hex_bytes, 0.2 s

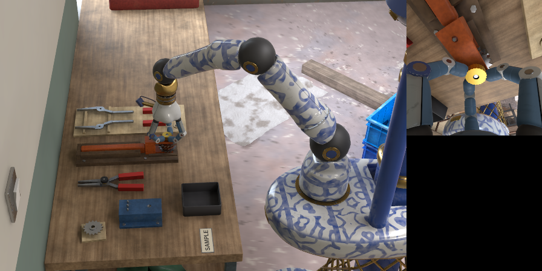R -98 1314 1626, 0 100 -1, 81 0 59, 21, tips 0 -18 130, 11 18 130, -17 0 129. Base. Camera 1375, 1 62 78, 100 -1 0

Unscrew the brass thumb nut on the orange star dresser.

7FE8057FB7FC7E72A7F458008008008097F47FE7FA822812800800800
